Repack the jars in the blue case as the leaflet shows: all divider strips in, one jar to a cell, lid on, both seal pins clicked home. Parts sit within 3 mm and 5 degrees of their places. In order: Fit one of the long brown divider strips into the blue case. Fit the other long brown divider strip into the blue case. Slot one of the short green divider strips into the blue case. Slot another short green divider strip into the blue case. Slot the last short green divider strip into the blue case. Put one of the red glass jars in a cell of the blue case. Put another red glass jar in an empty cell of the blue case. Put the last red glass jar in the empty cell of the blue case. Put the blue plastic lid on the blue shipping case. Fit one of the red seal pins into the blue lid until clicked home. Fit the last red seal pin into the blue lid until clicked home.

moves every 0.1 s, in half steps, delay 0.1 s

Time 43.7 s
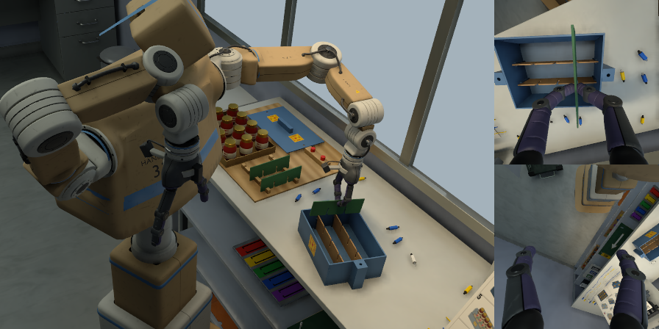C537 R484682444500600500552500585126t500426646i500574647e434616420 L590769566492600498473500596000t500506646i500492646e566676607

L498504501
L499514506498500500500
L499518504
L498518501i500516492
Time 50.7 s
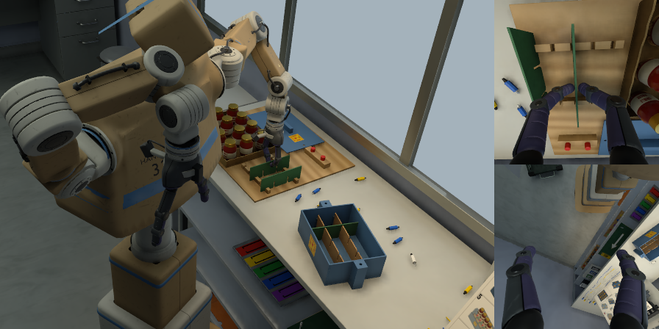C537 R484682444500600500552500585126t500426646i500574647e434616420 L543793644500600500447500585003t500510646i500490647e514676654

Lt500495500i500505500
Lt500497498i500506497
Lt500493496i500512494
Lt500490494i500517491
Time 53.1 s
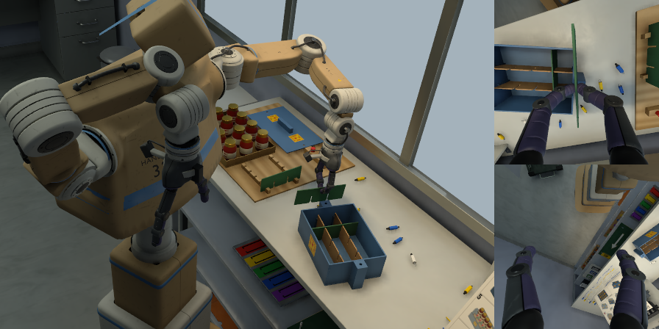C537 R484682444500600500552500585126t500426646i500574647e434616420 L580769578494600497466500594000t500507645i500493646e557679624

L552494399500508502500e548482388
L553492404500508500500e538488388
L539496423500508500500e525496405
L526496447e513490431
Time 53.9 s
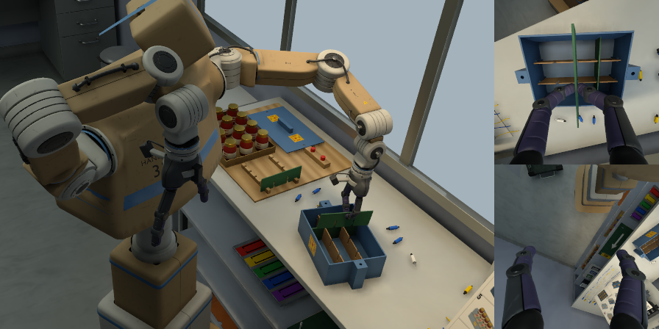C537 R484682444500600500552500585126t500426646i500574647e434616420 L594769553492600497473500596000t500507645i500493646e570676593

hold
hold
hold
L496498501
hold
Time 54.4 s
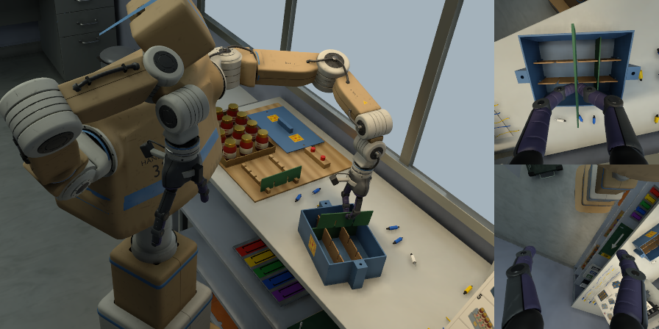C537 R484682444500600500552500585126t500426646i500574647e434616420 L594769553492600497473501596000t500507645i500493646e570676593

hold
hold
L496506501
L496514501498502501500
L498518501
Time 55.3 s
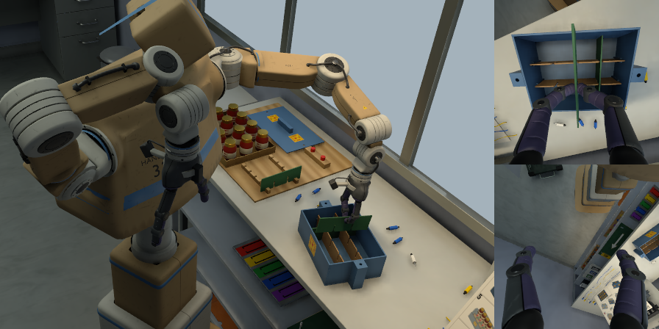C537 R484682444500600500552500585126t500426646i500574647e434616420 L594774553491600496474501597000t500507645i500493646e570679592

L498504501501500494500
L492510500503500488500
L490516498504500484500
L490524498
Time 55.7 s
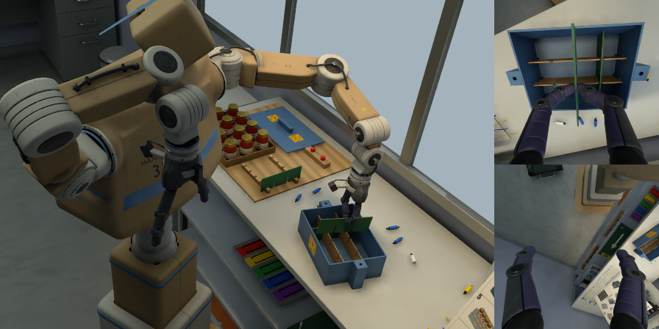C537 R484682444500600500552500585126t500426646i500574647e434616420 L594776553497600498474501597000t500507645i500493646e569680593

L492532498
L494534499
L494530501
L496524501
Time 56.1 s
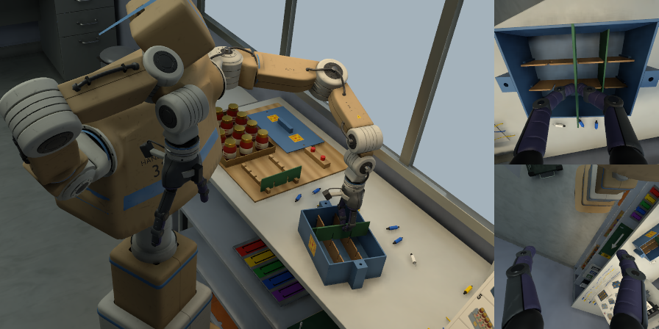C537 R484682444500600500552500585126t500426646i500574647e434616420 L593783553499600499474501597000t500507645i500493646e569684592

L496522501
L496524499500500498500
L496528499
L496536501
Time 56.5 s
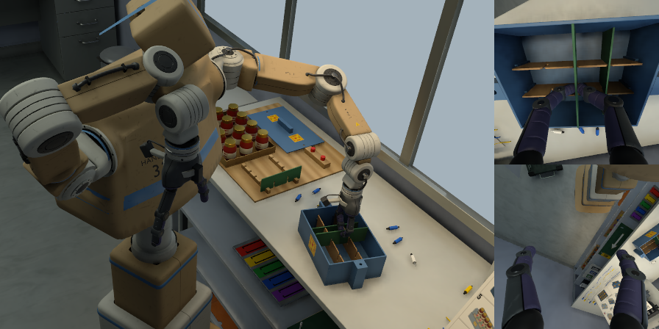C537 R484682444500600500552500585126t500426646i500574647e434616420 L593788553500600499474501597000t500507645i500493646e569686591

L498540501
L498526500
hold
hold
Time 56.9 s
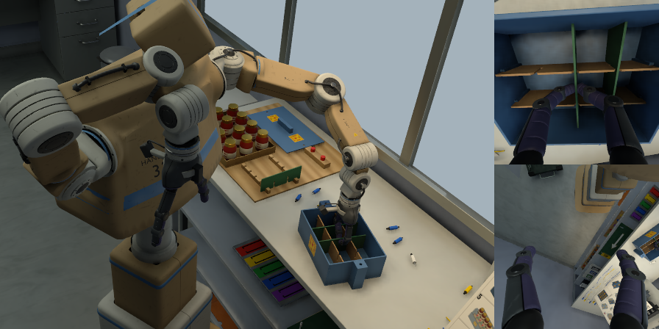C537 R484682444500600500552500585126t500426646i500574647e434616420 L593795553500600499474501597000t500507645i500493646e568691588

hold
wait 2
Lt500495498i500508496
Lt500499500i500501500
Lt500502500i500498500
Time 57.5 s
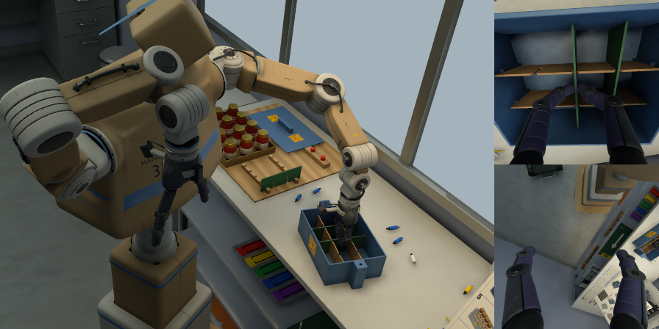C537 R484682444500600500552500585126t500426646i500574647e434616420 L593795553500600499474501597000t500507646i500492647e568691588

Lt500504500i500496500
Lt500507500i500494500
Lt500507500
Lt500504500
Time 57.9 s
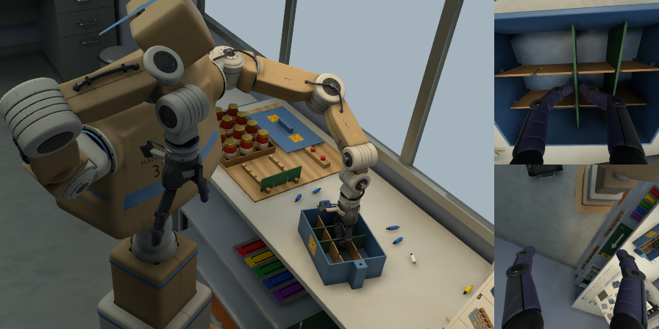C537 R484682444500600500552500585126t500426646i500574647e434616420 L593795553500600499474501597008t500512646i500488647e568691588

Li500499500
L498478501
L498448501e505466512
L494424509t500502500i500499500e506452526
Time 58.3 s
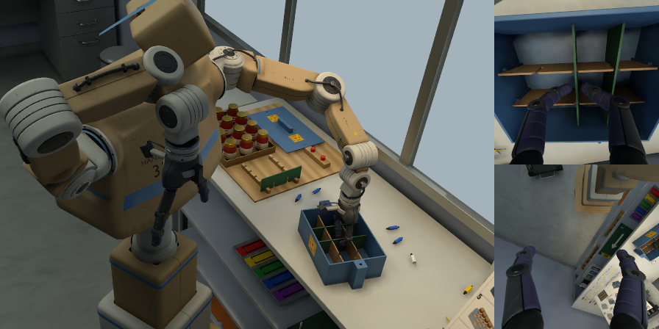C537 R484682444500600500552500585126t500426646i500574647e434616420 L593793553500600499474501597013t500515646i500485647e568690589

L484414523500498500500e504448542
L472432549500496502500
L459460574501492502500
L451482589501488502500
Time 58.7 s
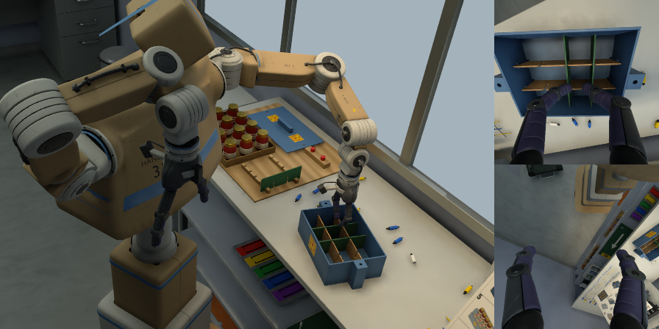C537 R484682444500600500552500585126t500426646i500574647e434616420 L590778560501600498472502596016t500517646i500485647e568681599

L448494592502488500500
L448498594500488500500
L448498592500490502500
L448496592501490502500
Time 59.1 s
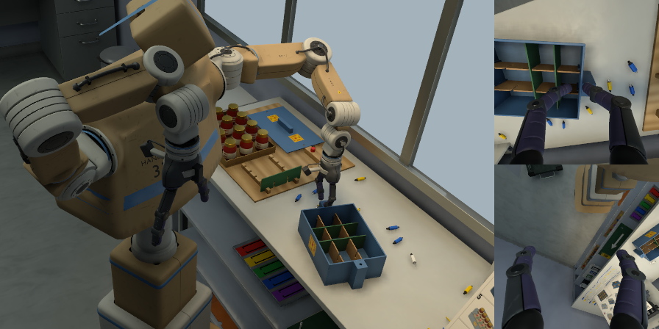C537 R484682444500600500552500585126t500426646i500574647e434616420 L579777579501600499464501593016t500517646i500485647e561679619

L447496592501490502500
L447498592502488500500
L448498594502488500500
L448496594502490500500
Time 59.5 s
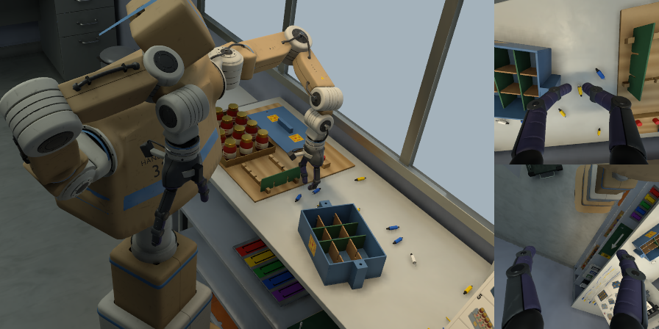C537 R484682444500600500552500585126t500426646i500574647e434616420 L567777601500600500456500590016t500517646i500485647e543678640

L448498592500490500500
L448500592500488500500
Re502498500 L449506590502488500500e420492540
L456518578502490500500e436498527
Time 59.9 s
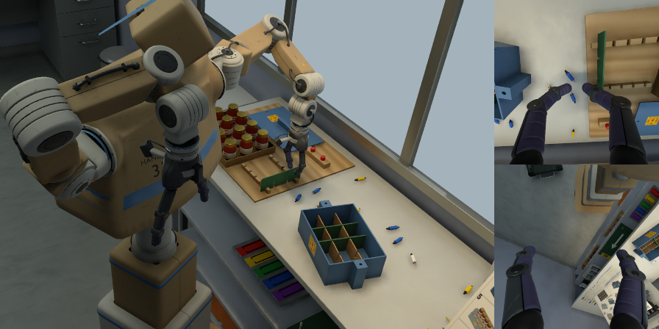C537 R484682444500600500552500585126t500426646i500574647e434616420 L558778618500600500450500586016t500517646i500485647e530675648

L467532558500494500500
L479530534
L490514514
hold
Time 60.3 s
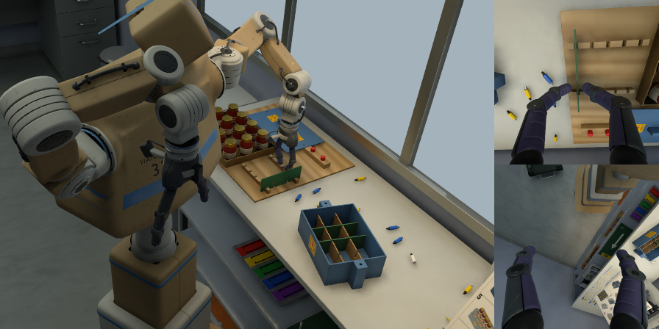C537 R484682444500600500552500585126t500426646i500574647e434616420 L553784629500600500447500585016t500517646i500485647e521675652

hold
hold
hold
hold
hold
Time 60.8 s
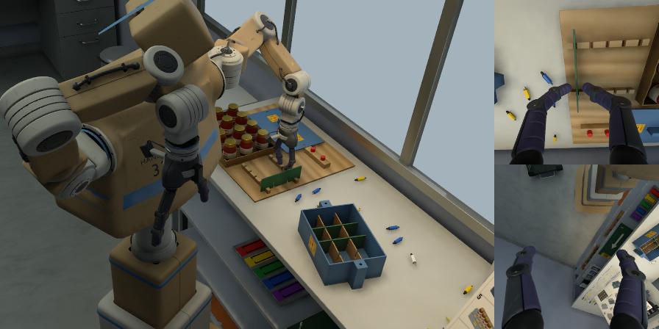C537 R484682444500600500552500585126t500426646i500574647e434616420 L553784629500600500447500585016t500517646i500485647e521675652

L499496498
hold
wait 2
L496518499
L494540499
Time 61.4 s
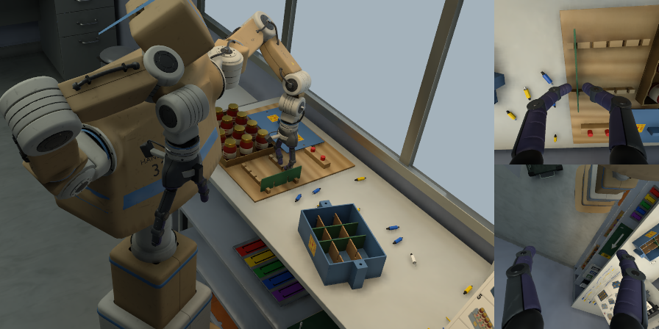C537 R484682444500600500552500585126t500426646i500574647e434616420 L553784629500600500447500585016t500517646i500485647e522676652

L496546501e544506482
L498536501e539502483
L496518499e523500489
L496504499
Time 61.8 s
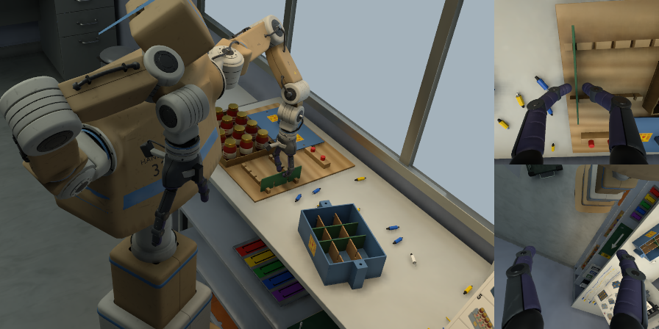C537 R484682444500600500552500585126t500426646i500574647e434616420 L552792629499600500447500585016t500517646i500485647e529676649

hold
Lt500495500i500506500
hold
hold
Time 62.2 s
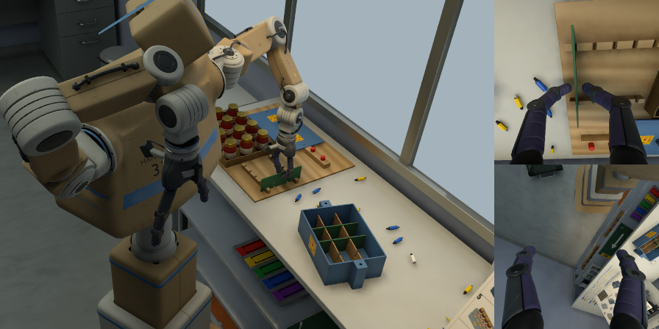C537 R484682444500600500552500585126t500426646i500574647e434616420 L552793629500600500447500585012t500515646i500486647e529676648

Lt500495500i500506499
Lt500495500i500506499
hold
Lt500499500i500501500
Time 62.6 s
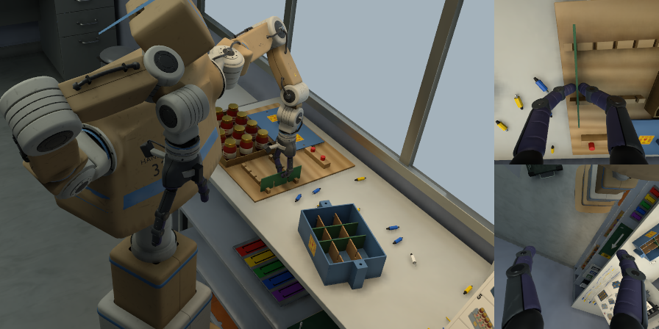C537 R484682444500600500552500585126t500426646i500574647e434616420 L552793629500600500447500585000t500509646i500492647e529676648

Lt500496498i500507497
Lt500492496i500513494
Lt500490495i500516492
hold
L498492500t500490495i500516492
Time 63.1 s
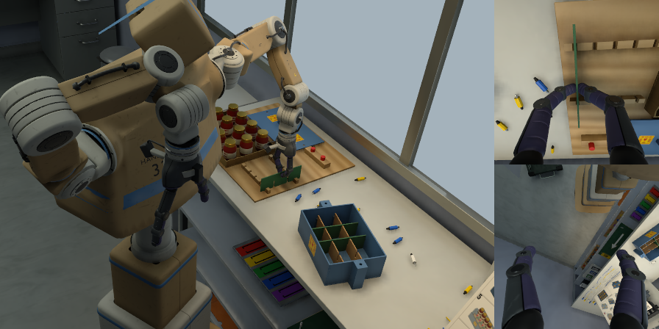C537 R484682444500600500552500585126t500426646i500574647e434616420 L552793629500600500447500585000t500508646i500494646e529676648

L499462498500498500500
L499430496
L501406488
L508400475500502500500
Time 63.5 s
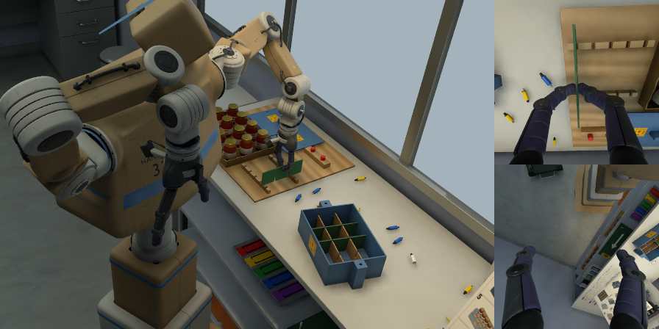C537 R484682444500600500552500585126t500426646i500574647e434616420 L553781628500600500446500584000t500508645i500494646e522673652

L526420447500506502500
L540448421499508504500
L547474402499510504500
L548488398499510504500
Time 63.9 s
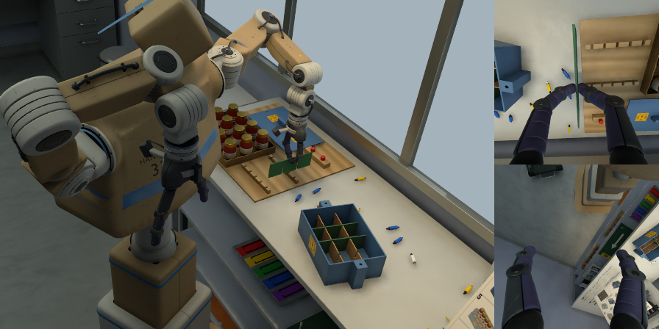C537 R484682444500600500552500585126t500426646i500574647e434616420 L560770614499600499450500587000t500508645i500494646e530673648

L546496398499510504500
L546496398500510502500
L548494398500510502500
L547494400498510501500
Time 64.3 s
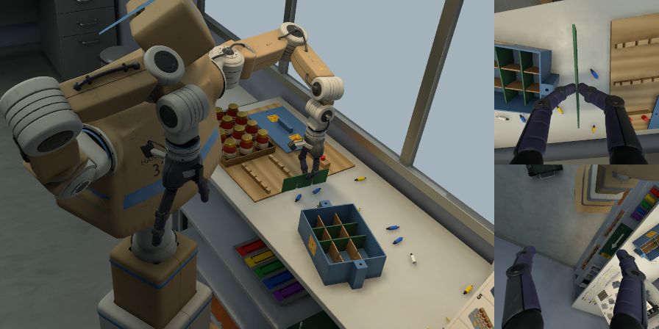C537 R484682444500600500552500585126t500426646i500574647e434616420 L571770593496600499457499590000t500508645i500494646e549678634

L547496400498510501500e571506414
L547496400498510501500
L548494398500510500500
L544496397500510502500e551492393
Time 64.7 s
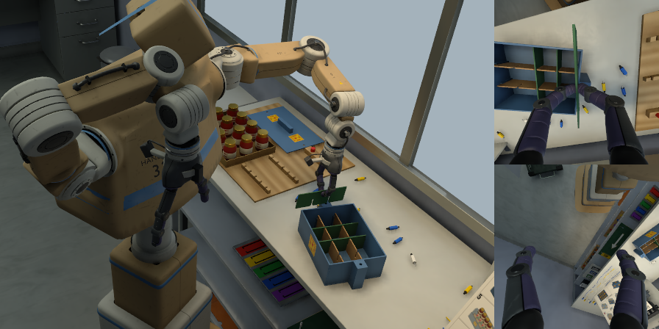C537 R484682444500600500552500585126t500426646i500574647e434616420 L581769572494600498463500593000t500508645i500494646e562679616

L546496396498510501500e547484386
L549494401498508500500e534484387
L547494402500510500500
L543494408500510500500
